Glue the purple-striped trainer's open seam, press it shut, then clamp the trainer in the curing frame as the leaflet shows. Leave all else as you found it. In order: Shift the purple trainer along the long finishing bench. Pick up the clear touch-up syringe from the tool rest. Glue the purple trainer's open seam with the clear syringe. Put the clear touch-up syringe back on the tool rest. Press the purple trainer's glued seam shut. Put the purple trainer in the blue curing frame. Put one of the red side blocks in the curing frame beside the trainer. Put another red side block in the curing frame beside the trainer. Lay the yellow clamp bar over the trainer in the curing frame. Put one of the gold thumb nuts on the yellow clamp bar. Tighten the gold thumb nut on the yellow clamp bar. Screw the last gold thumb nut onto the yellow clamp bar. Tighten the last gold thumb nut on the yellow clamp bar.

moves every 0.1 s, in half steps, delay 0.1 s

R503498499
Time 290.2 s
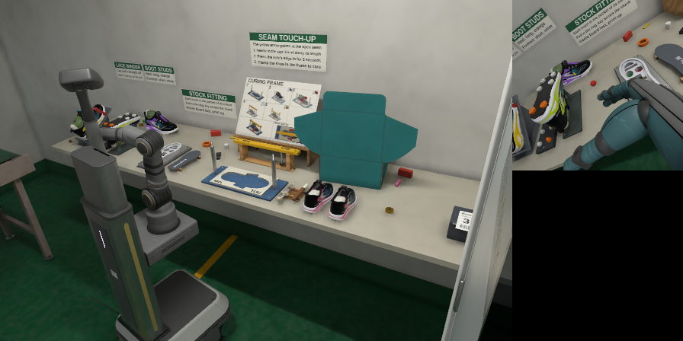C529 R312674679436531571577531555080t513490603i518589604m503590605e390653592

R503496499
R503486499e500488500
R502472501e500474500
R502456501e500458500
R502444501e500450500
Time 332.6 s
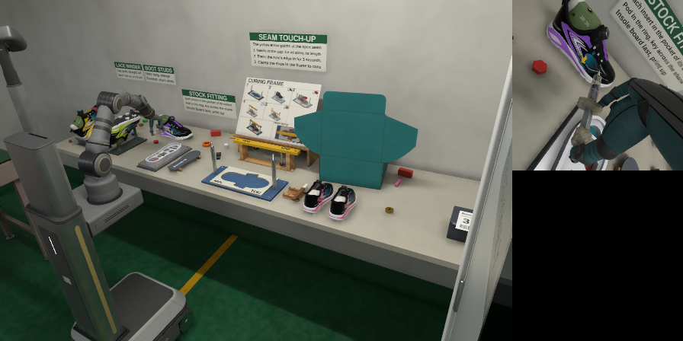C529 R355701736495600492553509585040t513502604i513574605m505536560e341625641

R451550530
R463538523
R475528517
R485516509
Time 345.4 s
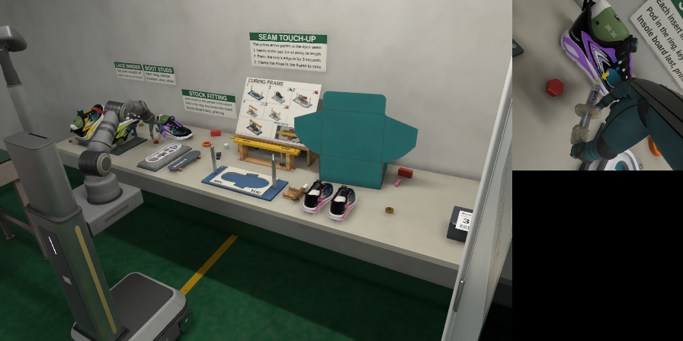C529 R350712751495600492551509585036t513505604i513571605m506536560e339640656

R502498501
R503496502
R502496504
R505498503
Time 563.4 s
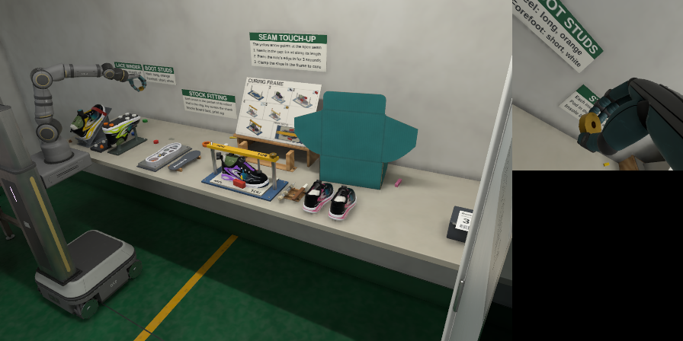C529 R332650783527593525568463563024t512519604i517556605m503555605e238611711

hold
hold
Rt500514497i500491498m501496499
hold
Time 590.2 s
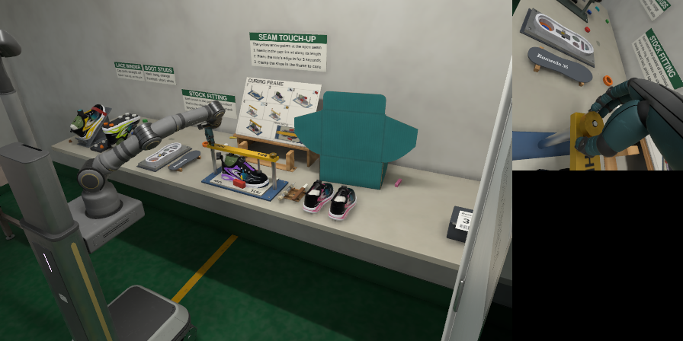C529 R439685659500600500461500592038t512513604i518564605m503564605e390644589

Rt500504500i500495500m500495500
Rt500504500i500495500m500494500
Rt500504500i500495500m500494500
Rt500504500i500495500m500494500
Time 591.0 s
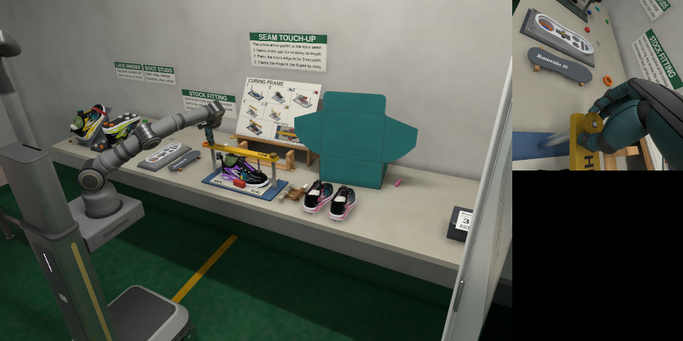C529 R439685659500600500461500592025t513519604i518557605m503557606e389644589

R502498501498504499500i499478491
R502498501498528499500t503534485i499477490m501485494
R502498501500556500500i499477491
R500498500500578500500
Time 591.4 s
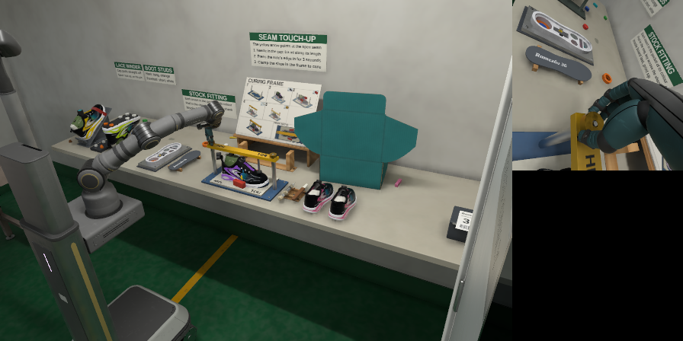C529 R439686659500600500467500595021t514521604i520555605m503556605e389643589

R500498500500588500500i495480492
R502498501500590500500t505534484i491485493m501484493
R503498499500590500500
R506500499500590500500
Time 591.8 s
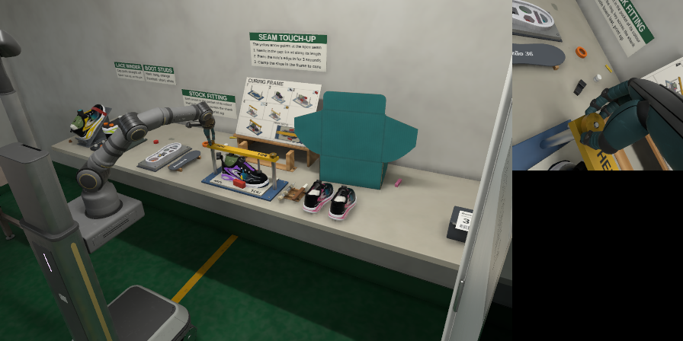C529 R438685659499600500515501599020t510521604i520552604m503557606e381630582

R507500497500590500500
R507500497498590499500
R508500496499592497500t509533485i498482492
R509500494498592499500
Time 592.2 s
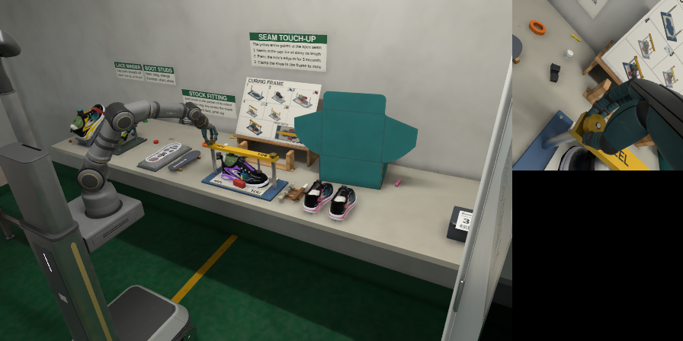C529 R438685660499600500560501580020t507522604i518552604m504558606e369621586

R510500492500590500500t513533485i499483493m500481493
R510500488500574500500
R504500493500484500500t506529486i500483492m500483494
Rt498519490i499484492m499482493
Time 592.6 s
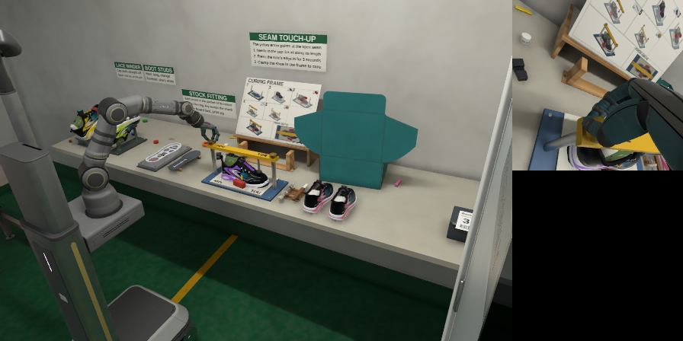C529 R438686662500600501589500546000t521540598i517546603m505556606e361618594

Rt496512494m499483494
Ri502483492
Rt495513493m501484494
R499498497500502500500t495514493i497482492m501483493
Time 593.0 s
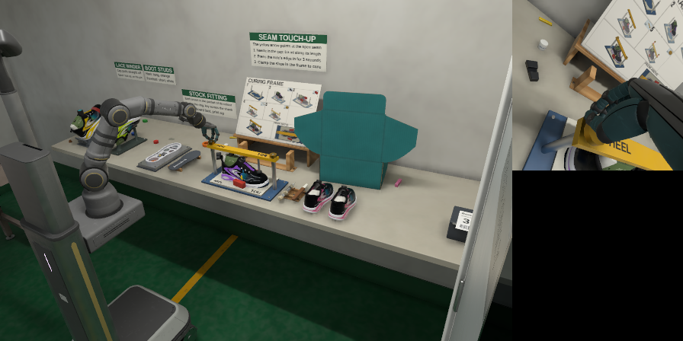C529 R438685662500600501577500564000t522543598i519546603m503554606e363619591

Ri499482491
Rt496515492i500481491m502482493
Rt496516491
Ri499480490
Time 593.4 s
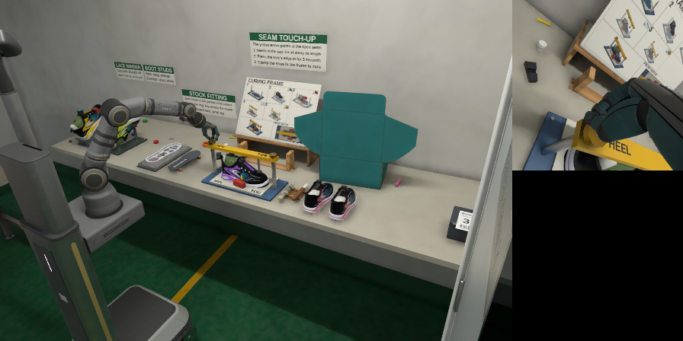C529 R438685662500600502578499563000t521543599i517546604m502552606e363619592

Rt496516490m499483492
Ri500479490
Rt498515490i499481490m498485493
Rt496505496i499490495m498490494
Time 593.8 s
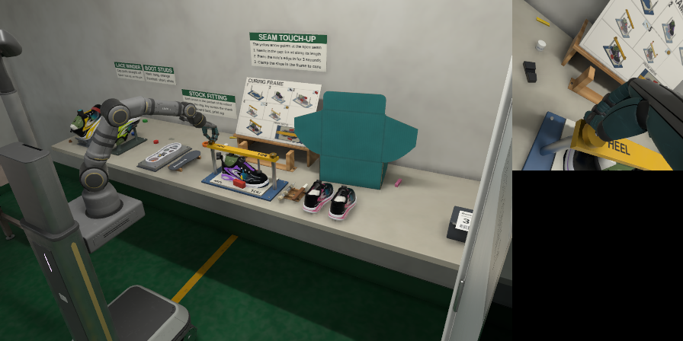C529 R439685662500600502578499563000t522543599i517545604m506551606e363619592

Rt493485503i500508501m498503498
Rt491471504i500519502m499509498
R496500492t492471505i501520503m500514499
Rt491469505i501515502m500513500
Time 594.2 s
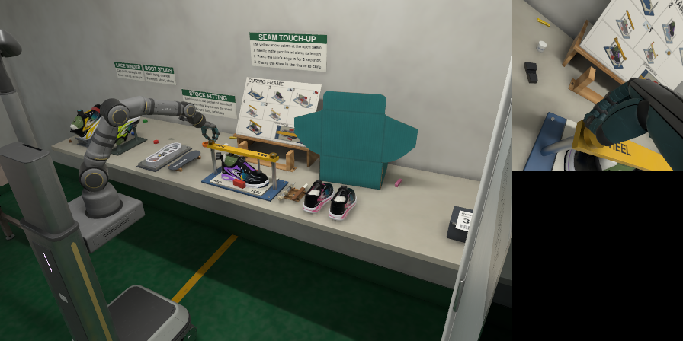C529 R438685663500600502578499563001t521540598i516552605m504554605e363619592

Rt492479501i501506500m500507500
Rt498493500
Rt500501500m500499500
Rt502505500
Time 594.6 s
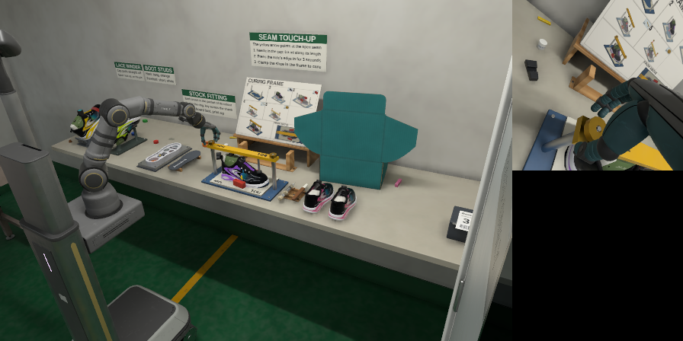C529 R438685661500600501578499563045t511508603i517565606m504565605e363619591

Rt501505501
hold
R501500498i500499499
R502500487497498501500
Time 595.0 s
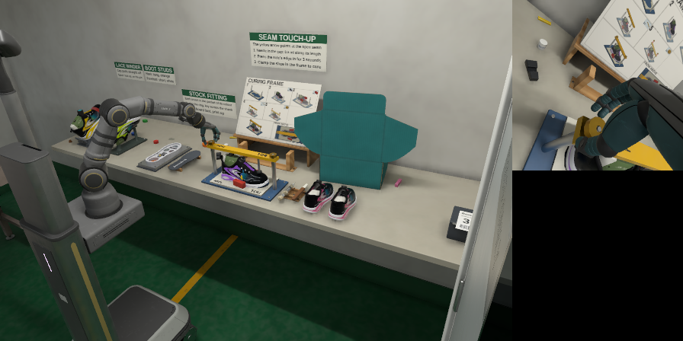C529 R438685661500600501578500563039t513513604i517566606m504565605e363619592

R502500475496492499500
R502500475496462499500
R501502484497428501500
R502500494500402500500
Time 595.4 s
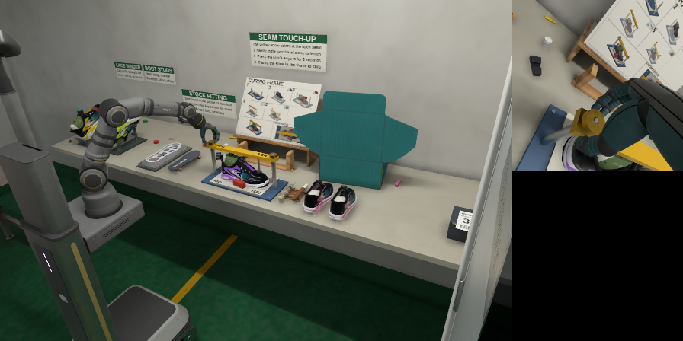C529 R438685658500600499571501570038t513514604i517565605m504565605e363618590

R501498498502390501500
R500496500503386499500i501498500
R501498498502384501500
R503500499502384501500
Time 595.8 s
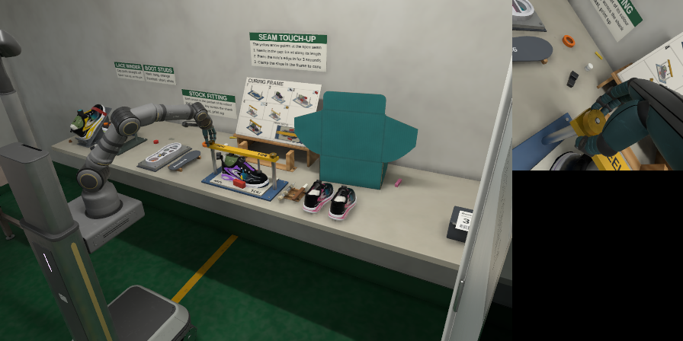C529 R438685658500600499526501596039t513514604i517565605m504565605e375625583

R501500498500392500500
R501502498500422500500
hold
R498500499500484500500
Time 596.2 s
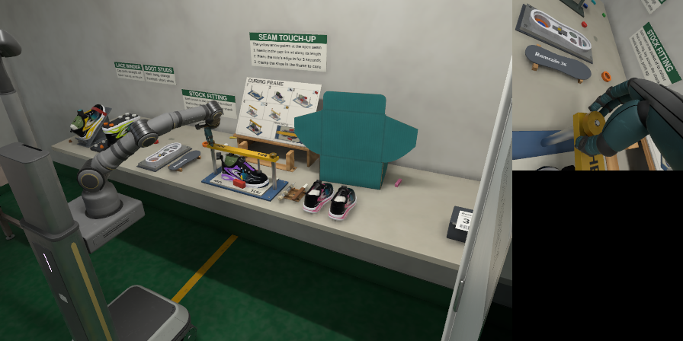C529 R438685658501600500463501593038t513514604i518564605m504565605e387640587

hold
hold
hold
R502500501500536500500t500494500i499506500m500506500
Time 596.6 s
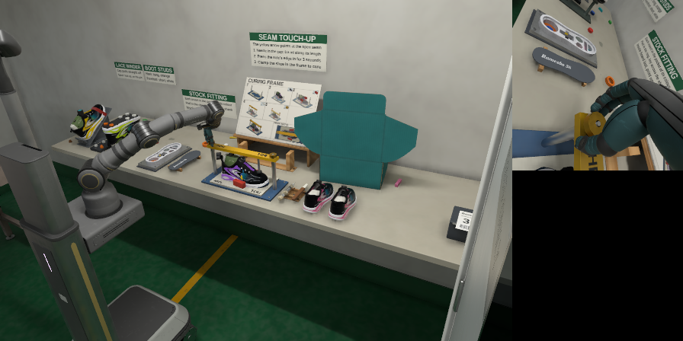C529 R438685658501600500460501592038t513514604i518564605m504565605e388642589

R502500501500572500500t500491500i499509500m500509500
R500498500500602500500
R498500499500612500500i500505500
R498500499500614500500
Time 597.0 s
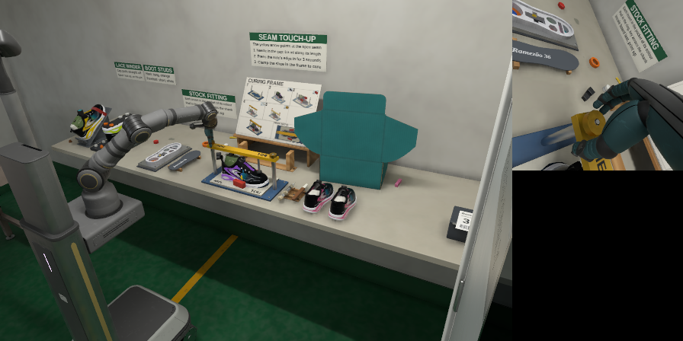C529 R438685658501600499496501600054t513506604i517572605m504573605e383634584

R502500501500608500500
R508494510501578498500
R512492522
R508492534
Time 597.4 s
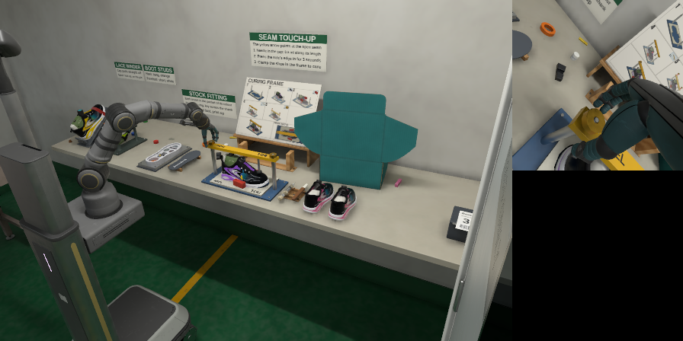C529 R439685658500600499550501587056t513505604i518574605m504574605e370622585

R500496543
R499498545
R506500542
R520500532
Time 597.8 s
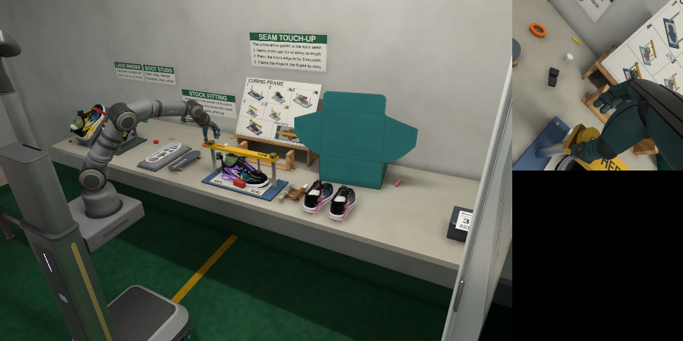C529 R439685665500600499552501585057t513504604i518574605m504574605e371623589

R531500523t499502500
R536500507
R540500493t495508500
R536500478t492512501
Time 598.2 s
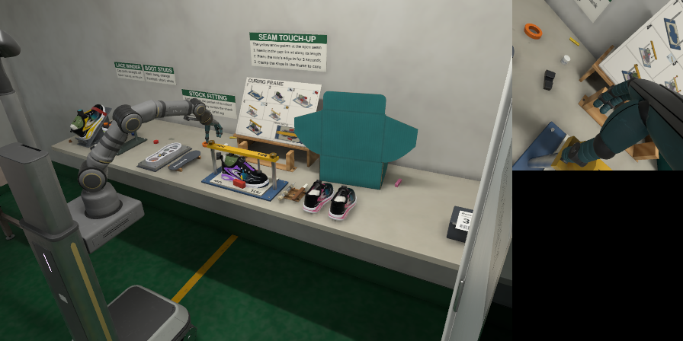C529 R442684668500600499552501585065t521495604i518574605m504574605e374626593

R528500468t488515501
R514500464t484517501
R501502462t479518500
R488502471t476518500
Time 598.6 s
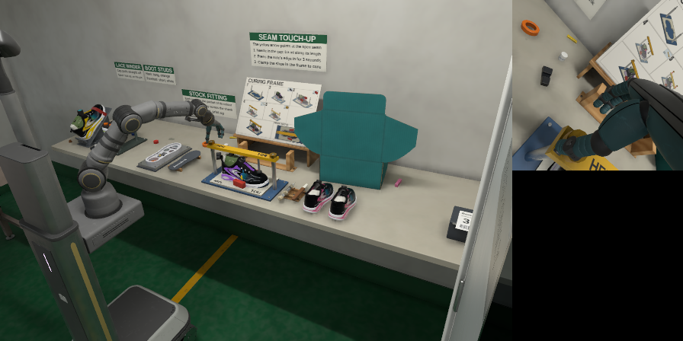C529 R444684665500600499553501585062t529499603i518574605m504574605e374626591

R481502485t475516499
R479500503t476513499
R485500516
R495500530t484509498
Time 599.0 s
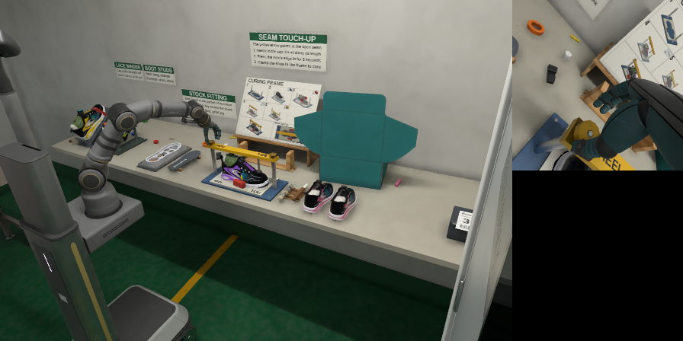C529 R440685662500600499553501585053t510508604i518574605m504574605e371623589

R505500537
R520500535t495511499
R533500526t498515499
R542500516t501519500
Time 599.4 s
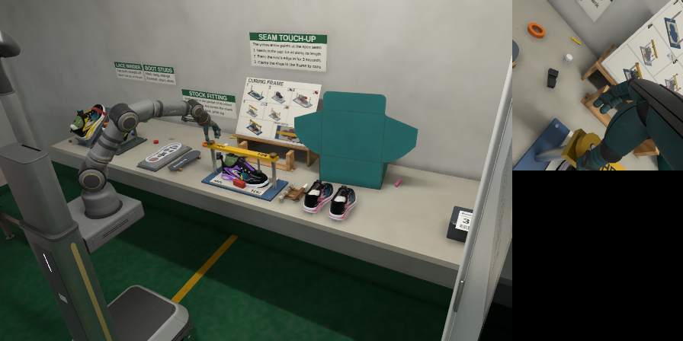C529 R440685666500600499553501585064t503496603i518574605m504574605e372624591

R546500504t502524500
R539500492t500529499
R531500482t496533499e513506480
R522500485t493535497
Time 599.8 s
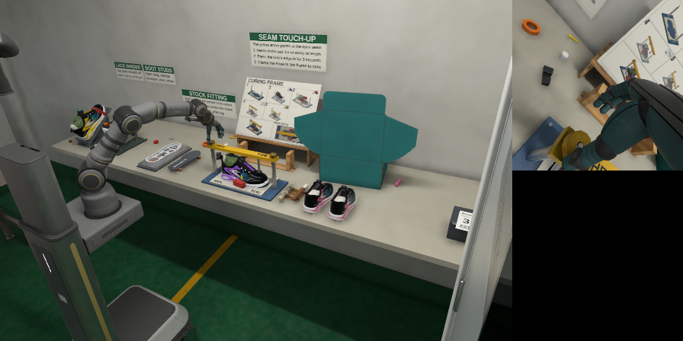C529 R444685665500600498553502585070t516491603i518574605m504574605e375627592

Rt492536496
R508502503t497531495
Rt502509498
R499498497t504486503
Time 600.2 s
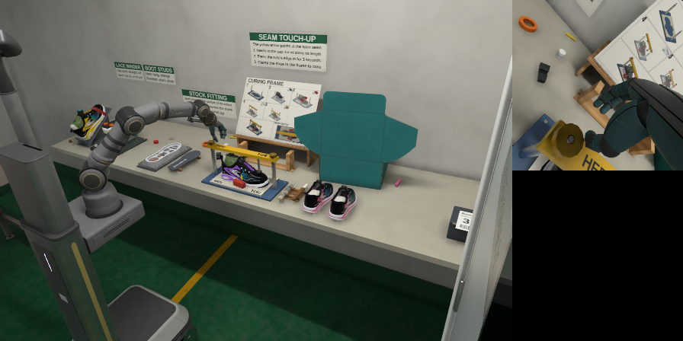C529 R446685664500600499552501585034t508526600i518574605m504574605e376627590

Rt504480504
R498500496t504481503
R487500487t504485502
R475500483t505488501
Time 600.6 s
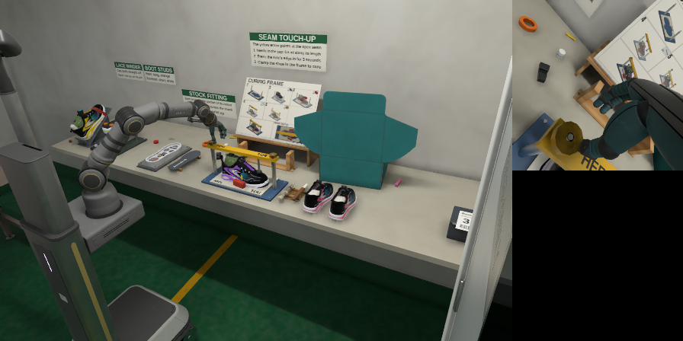C529 R447685664500600499552501585050t509511604i518574605m504574605e376627590

R463500487t506490500
R461500501t507494500
R468500515t502501500
R480500527t499504500
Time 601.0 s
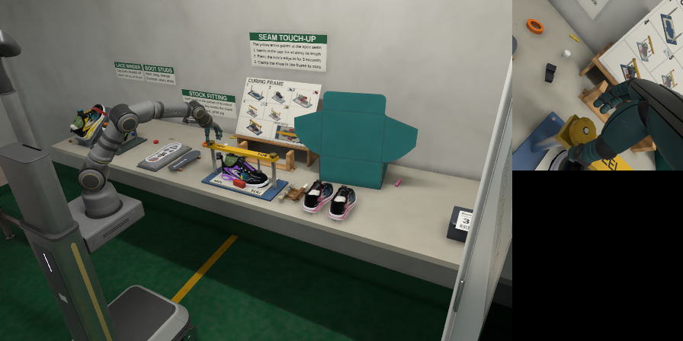C529 R442685662501600499552501585060t514501604i518574605m504574605e372624588

R493500536
R508500534t498503500
R523500527
R533500515t498503500
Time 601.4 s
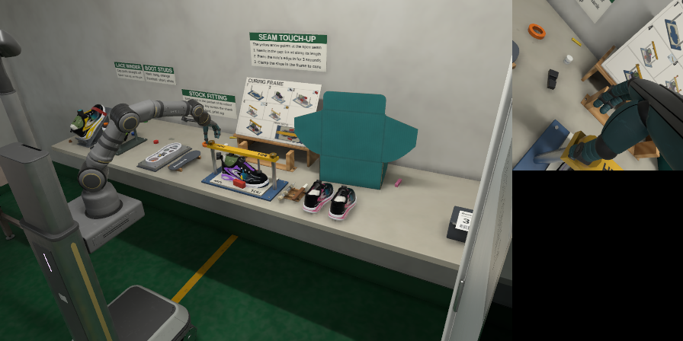C529 R440685667500600499552501585060t515501604i518574605m504574605e372624590

R538500501t497506500
R539500485t493509500
R533500469t491510501
R524500461t488511501
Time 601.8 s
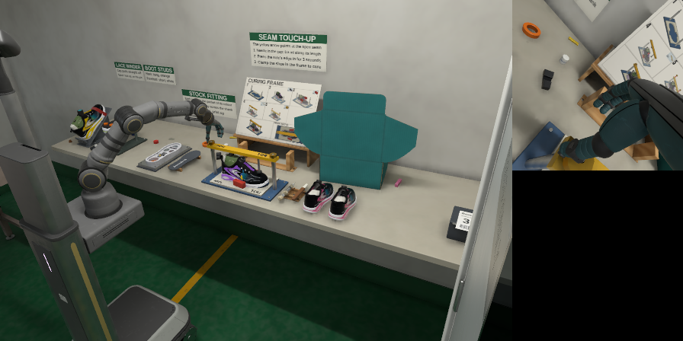C529 R443685668500600499553501585062t526499603i518574605m504574605e375627592

R509500458t483511501
R497502462t479509501
R485502471t475506501
R480502487t474504500
